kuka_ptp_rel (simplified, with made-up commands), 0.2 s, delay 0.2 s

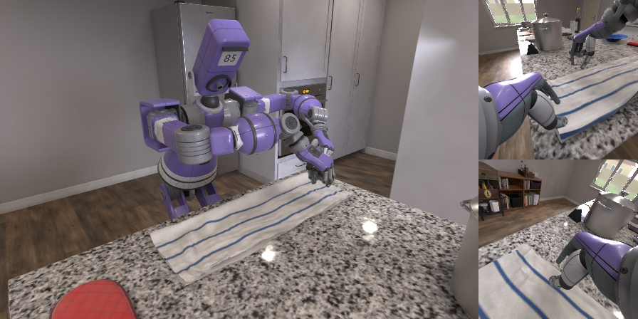R joints 120 14 -87 96 61 -66 75, 534 133 80, -7 24 -97, 96 29 1, 18, tips 15 24 124, 15 70 125, 6 44 74, -10 40 66. L joints 103 102 -79 130 104 -39 24, 396 272 69, -6 -49 -87, -99 13 -1, 18, tips 15 -24 124, 15 -70 125, 6 -44 74, -10 -40 66. Torso joints 394. Camera 1047 -597 476, -74 57 -34, 62 79 -2

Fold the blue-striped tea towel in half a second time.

R: PTP_REL {A1 -0.61, A2 -6.70, A3 -0.26, A4 -7.38, A5 -1.33, A6 -0.38, A7 2.66}
R: GRIP(18.1)
L: PTP_REL {A1 -0.17, A2 1.06, A3 -1.13, A4 0.23, A5 1.58, A6 1.45, A7 -0.81}
L: GRIP(18.2)
